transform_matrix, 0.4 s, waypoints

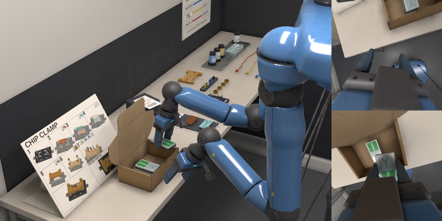R 582 -64 132, 17 3 -98, -18 -98 -6, 49. L 428 120 132, 52 0 -85, -43 -87 -26, 72. Base. Camera -197 1350 1160, 42 -77 -48, -88 -47 -1
right matrix: 0.968 -0.182 0.173 0.582 -0.190 -0.981 0.030 -0.064 0.164 -0.062 -0.985 0.132; gripper: 0.049
left matrix: 0.740 -0.427 0.520 0.428 -0.501 -0.866 0.001 0.120 0.450 -0.261 -0.854 0.132; gripper: 0.072
base: 0.000 0.000 0.000

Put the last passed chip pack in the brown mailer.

right matrix: 0.984 -0.021 0.178 0.607 -0.020 -1.000 -0.005 -0.013 0.178 0.001 -0.984 0.115; gripper: 0.044
left matrix: 0.739 -0.428 0.520 0.428 -0.501 -0.866 0.000 0.120 0.450 -0.261 -0.854 0.132
